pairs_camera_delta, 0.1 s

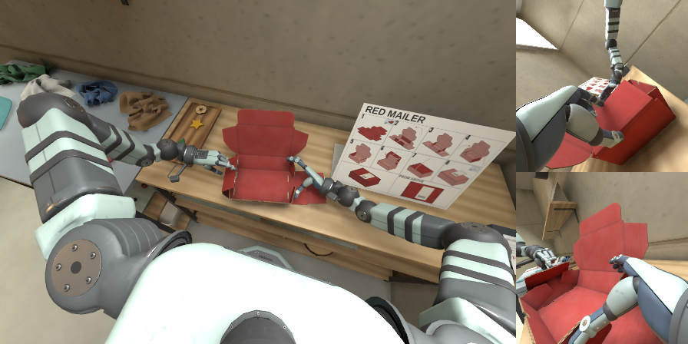R 112 21 677, -94 21 26, -15 -96 24, 81, tips 12 -31 90, 18 109 91, 3 109 91, -10 110 88. L -112 -5 666, 60 44 67, -79 21 57, 37, tips 13 -5 104, 13 -74 106, 5 -37 62, -8 -34 55. Base. Head 17 62. Camera 1461, 0 -47 -88

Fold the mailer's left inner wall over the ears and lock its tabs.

R: position x=-1 y=+12 z=+2 rotation rx=+1.1 ry=+0.2 rz=+0.4 thumb thumb_x=+0 thumb_y=+0 thumb_z=+0 index index_x=+0 index_y=+0 index_z=+0 middle middle_x=+0 middle_y=+0 middle_z=+0 ring ring_x=+0 ring_y=+1 ring_z=+0 | L: position x=+0 y=+0 z=+0 grip=-1 thumb thumb_x=+0 thumb_y=+0 thumb_z=+0 index index_x=+0 index_y=+0 index_z=+0 middle middle_x=+0 middle_y=+0 middle_z=+1 ring ring_x=+0 ring_y=+1 ring_z=+0 | base forward=+0 left=+0 turn_left=+0.0
